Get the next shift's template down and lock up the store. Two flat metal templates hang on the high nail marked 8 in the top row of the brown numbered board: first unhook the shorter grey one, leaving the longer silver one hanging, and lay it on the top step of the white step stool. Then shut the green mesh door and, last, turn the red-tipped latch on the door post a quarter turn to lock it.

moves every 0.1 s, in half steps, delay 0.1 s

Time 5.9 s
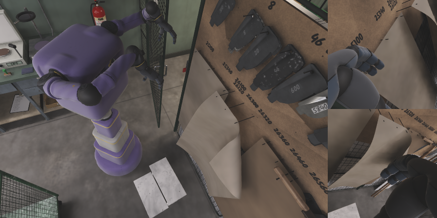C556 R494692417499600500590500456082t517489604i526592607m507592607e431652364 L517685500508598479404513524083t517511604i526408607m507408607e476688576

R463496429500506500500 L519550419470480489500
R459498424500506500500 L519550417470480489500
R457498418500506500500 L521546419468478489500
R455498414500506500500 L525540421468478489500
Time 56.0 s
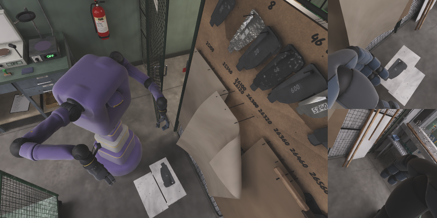C556 R440745311500600500573500432082t517489604i526592607m507592607e347708334 L510797410450571451418443501039t517487605i526433606m507433606e486778501

R499452504500500500500e503448503 L500454503e493458493
R497454503e503448503 L500454503e493460493
R497456503e504450501 L499456504e493462493
R499458504e504452501 L497460503e493464493
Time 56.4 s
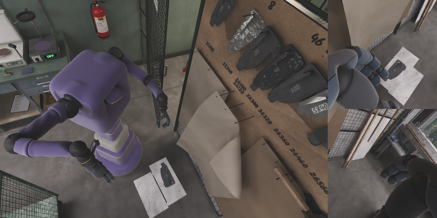C556 R440736311500600500573500432082t517489604i526592607m507592607e347698334 L510788410450571451418443501039t517487605i526433606m507433606e485769500

R499462504e504454501 L497464503e492464494
R499472504e503462500 L500472503e492470494
R499480504e503472500 L500480503e493482493
R497488503 L499490504e493496493
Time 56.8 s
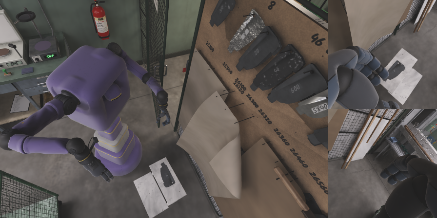C556 R440729311500600500573500432082t517489604i526592607m507592607e347690335 L510782410450571451418443501039t517487605i526433606m507433606e483763499

R497494503
hold
hold
hold
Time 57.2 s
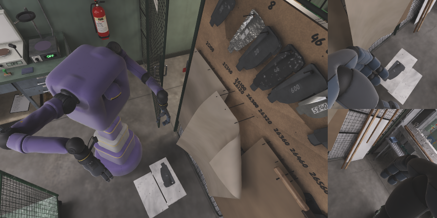C556 R440729311500600500573500432082t517489604i526592607m507592607e347689335 L510781410450571451418443501039t517487605i526433606m507433606e482764498

E508498
E530492
E561484
E595476
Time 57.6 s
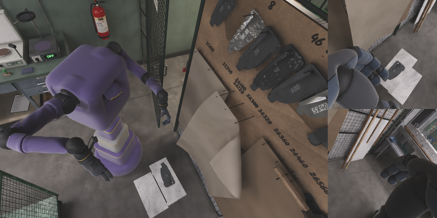C556 R440728311500600500573500432082t517489604i526592607m507592607e347689335 L510781410450571451418443501039t517487605i526433606m507433606e482764498

E623469
E642464
L499496503 E651461
E647462
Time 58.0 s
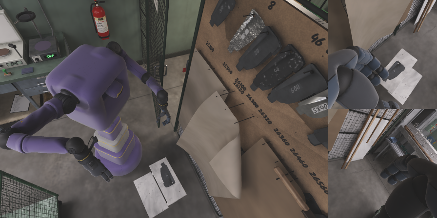C556 R440728311500600500573500432082t517489604i526592607m507592607e347689335 L510781410450571451418443501039t517487605i526433606m507433606e483764498

E632466
E606473
E571482
hold
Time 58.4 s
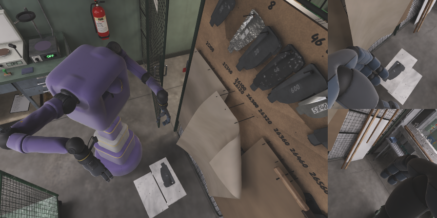C556 R440728311500600500573500432082t517489604i526592607m507592607e347689335 L510781410450571451418443501039t517487605i526433606m507433606e483764498

R499496504
hold
hold
hold
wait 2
